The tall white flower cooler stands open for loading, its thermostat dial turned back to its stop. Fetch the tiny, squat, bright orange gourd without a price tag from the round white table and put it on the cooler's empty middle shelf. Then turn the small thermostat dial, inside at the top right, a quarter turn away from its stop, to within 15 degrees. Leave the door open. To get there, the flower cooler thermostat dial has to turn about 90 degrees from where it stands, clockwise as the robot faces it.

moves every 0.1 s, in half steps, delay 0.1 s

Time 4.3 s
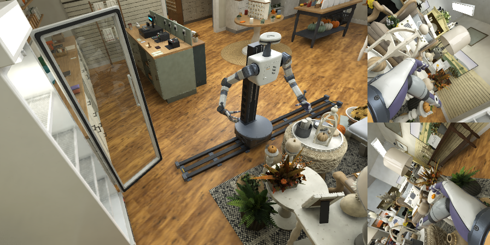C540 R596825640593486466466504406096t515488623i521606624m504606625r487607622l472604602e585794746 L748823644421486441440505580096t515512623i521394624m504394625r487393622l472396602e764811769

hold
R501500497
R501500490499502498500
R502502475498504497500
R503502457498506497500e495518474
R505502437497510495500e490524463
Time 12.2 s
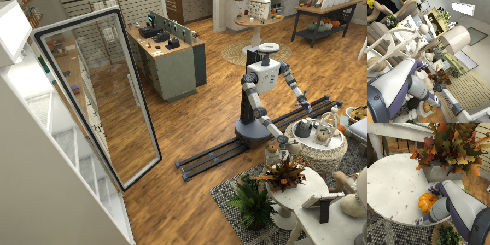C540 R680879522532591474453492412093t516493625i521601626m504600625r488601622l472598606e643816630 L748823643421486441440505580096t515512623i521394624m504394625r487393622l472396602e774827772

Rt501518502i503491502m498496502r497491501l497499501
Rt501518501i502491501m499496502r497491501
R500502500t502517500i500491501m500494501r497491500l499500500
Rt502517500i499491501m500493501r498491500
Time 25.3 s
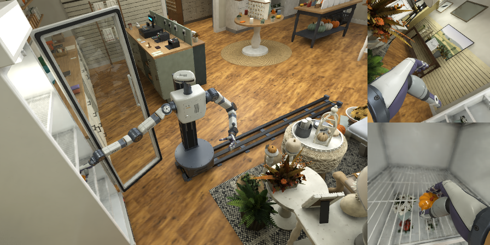C540 R270808476477581447404473501060t516517628i524589628m501594628r480579623l467592608e364784560 L549823549416486447446505584096t515512623i521394624m504394625r487393622l472396602e585827675

Rt499503500i499496501m500506500r501509500l504506497
Ri499497500m500502500r498509499
Ri499500500m500501501r496507499l503505497
Rt500503500i500505499r496504500l502504498
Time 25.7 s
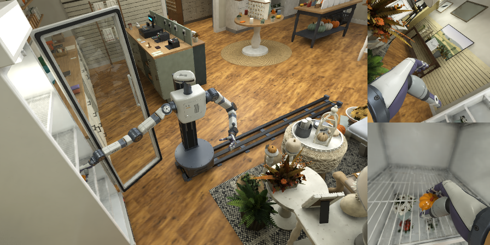C540 R270808476477581447404473501066t515515628i523589628m501604628r482591623l470600605e364784560 L549823549416486447446505584096t515512623i521394624m504394625r487393622l472396602e585827675

Rt500503500i501507498
Rt501503500i503508498r497502500
Ri503507498r498502500
Rt501503500r498502500
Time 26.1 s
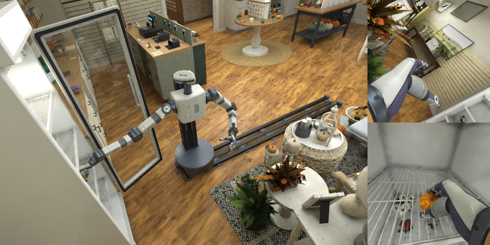C540 R270808476477581447404473501067t515517628i524593628m501604628r480596623l469603603e364784560 L549823549416486447446505584096t515512623i521394624m504394625r487393622l472396602e585827675

Rt499498500i500503499r498502500
Rt498491500i498505499m500500499r500504500
R503488501t499486497i496498498m503491497r508492499l504491504
R508470505t500487496r508492499
R520448513i498494498r505492499l503490504
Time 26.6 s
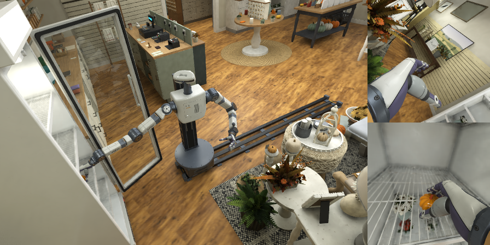C540 R270808476477581447404473501072t515511628i523596627m502601627r482597623l470601604e364785560 L549823549416486447446505584096t515512623i521394624m504394625r487393622l472396602e585827675

R536430526t500501498i499492499m500489499r501489499l500487502
R553432537497502507500t500509500i499489500m500488500r500489500l499488501
R564444547493506514500t500512500i500488500m500488500r500488500
R571460554489512519500t500511500i500488500m500488500l500493499
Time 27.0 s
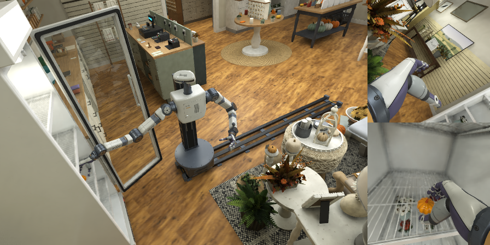C540 R275797479476581447404473501067t515506624i521587625m504590625r487585622l473584610e363793566 L549823549416486447446505584096t515512623i521394624m504394625r487393622l472396602e585827675

R578462564487514520500t500510500i500495500m500488500r500495500l500497499
R584458574487514520500t500502500i500495500m500495500r500496500l500497500
R574444576487512520500t500503500i500497500m500496500l500499500
R560426573487512520500m500499500
